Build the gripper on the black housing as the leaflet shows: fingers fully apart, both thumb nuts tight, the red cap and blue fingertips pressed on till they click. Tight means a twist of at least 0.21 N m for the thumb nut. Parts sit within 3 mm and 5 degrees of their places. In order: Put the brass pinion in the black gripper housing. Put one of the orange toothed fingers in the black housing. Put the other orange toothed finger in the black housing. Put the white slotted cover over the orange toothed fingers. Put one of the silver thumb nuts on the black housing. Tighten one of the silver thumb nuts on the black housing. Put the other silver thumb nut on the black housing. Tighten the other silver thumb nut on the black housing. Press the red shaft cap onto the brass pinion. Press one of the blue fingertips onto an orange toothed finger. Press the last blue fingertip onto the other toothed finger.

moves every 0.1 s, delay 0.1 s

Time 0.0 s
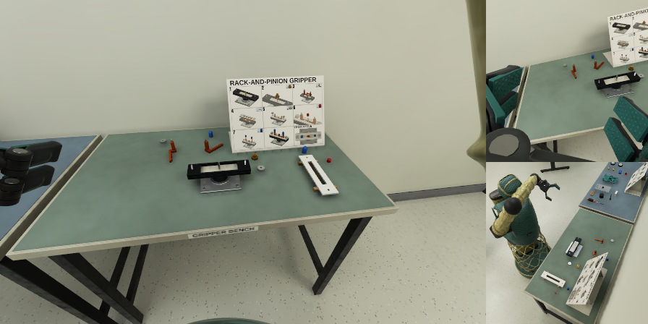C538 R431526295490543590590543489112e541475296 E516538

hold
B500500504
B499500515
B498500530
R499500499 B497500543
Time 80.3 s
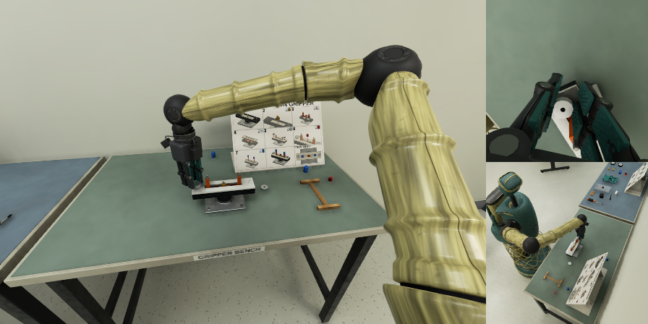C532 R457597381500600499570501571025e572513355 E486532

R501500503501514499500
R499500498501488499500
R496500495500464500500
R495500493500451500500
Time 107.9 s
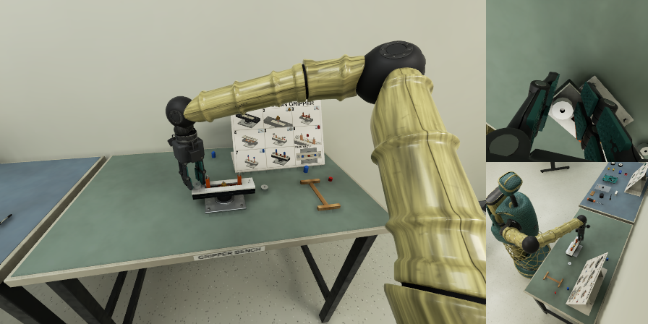C532 R458598380500600500570500571033e572515356 E486532

R497501492500446500500e504523512
R498500491500445500500
R499500491499446500500
R501500491499447500500
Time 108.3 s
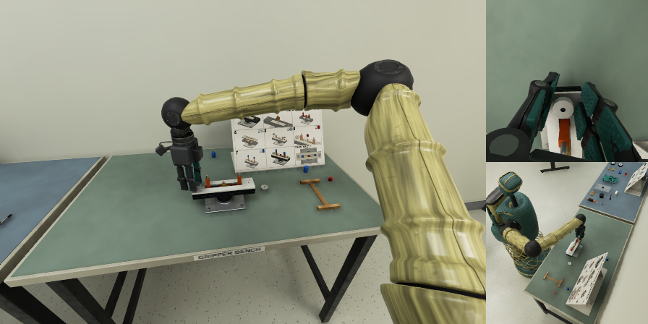C532 R456598377500600500497500600033e574524360 E486532

R503500492499447500500
R504500493500448500500
R505500494500449500500
R505500495499454500488
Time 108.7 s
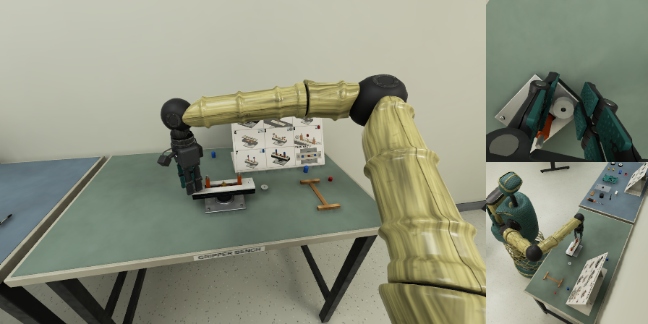C532 R458598374500600500426500567033e577531363 E486532

R504500498499472500500
R500500500500493500500
R497500501500520500500
R494500504500541499500e493491498
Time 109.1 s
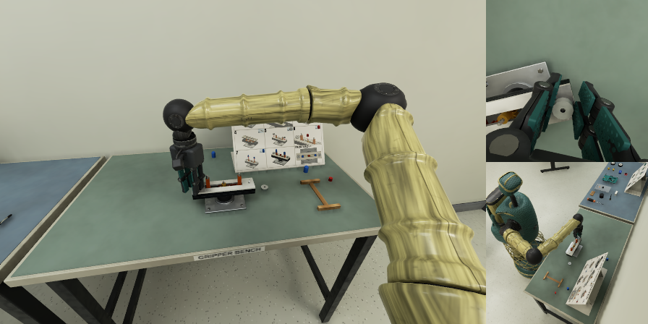C532 R459598373500600500409500542027e578532363 E486532

R494500505500550499492e492487496
R495500507501553500500e493483494
R497500508501553499500
R498500508501553499500
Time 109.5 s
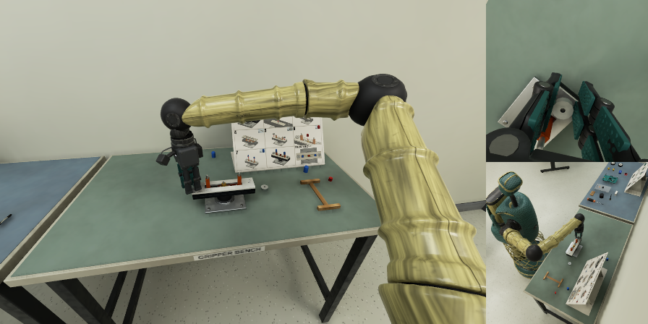C532 R457598376500600499464501593026e575526361 E486532

R500500508501554499500
R502500508501554499500
R504500508501553499500
R505500507501551499500
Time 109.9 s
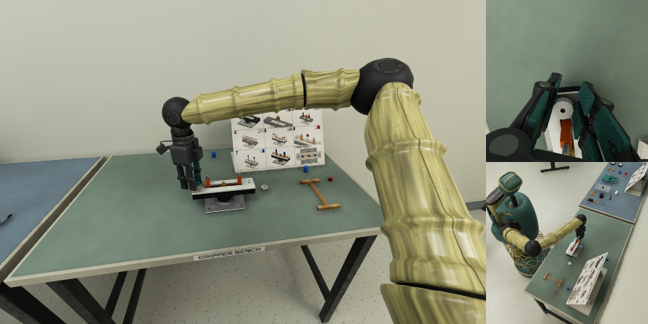C532 R457598379500600499544501590026e573518357 E486532

R504500504501537499500e499488493
R502500502502516499500
R501500501501503500504
R500500500500500500500
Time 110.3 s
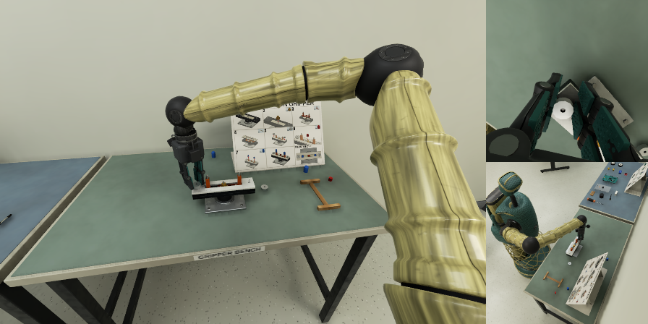C532 R458598381500600499578500563025e573514355 E486532

hold
hold
R500500500500502500510
R500500500500500500508
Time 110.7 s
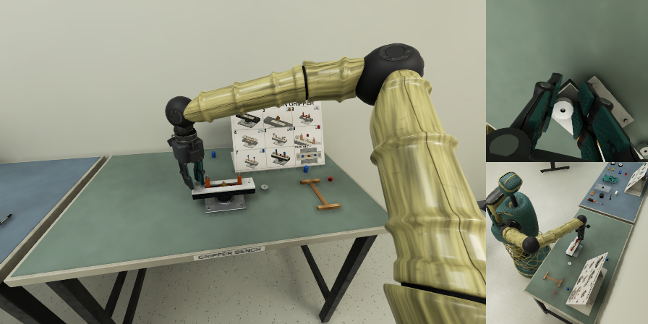C532 R458598381500600499578500563028e572514355 E486532

R498500498500481500500
R496499495500461500500
R496500493500450500500
R497500492500446500500
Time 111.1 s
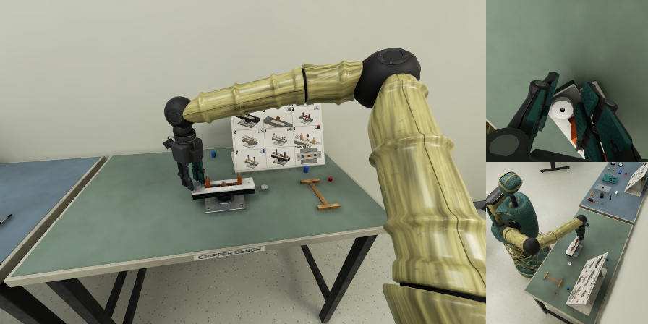C532 R457598379500600500549500587033e573519358 E486532

R498500491499446500500
R499500491499447500500
R501500491499447500500
R504500492499447500500
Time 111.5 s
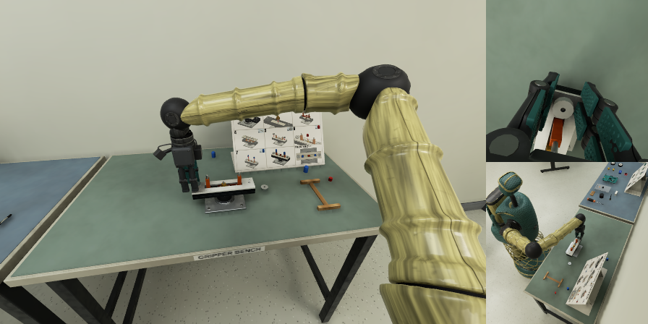C532 R457598375501600500469500595033e575526361 E486532

R505500494499448501500
R506500495499449501500
R504500496500462500500e506514505
R502500498500483499500
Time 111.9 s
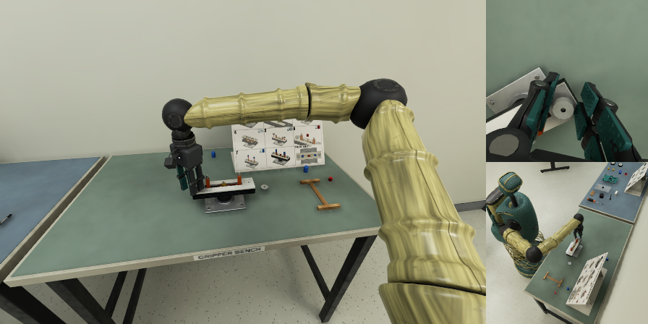C532 R459598373500600499411500547033e579533364 E486532

R500500500500496500500
hold
hold
hold
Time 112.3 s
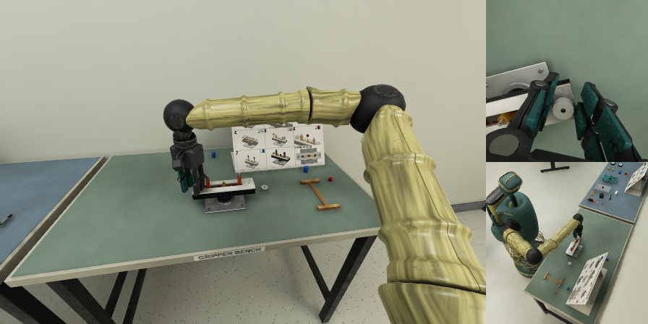C532 R459598373500600500408500539033e579534364 E486532

R499500499500500500488
hold
R499499500
hold
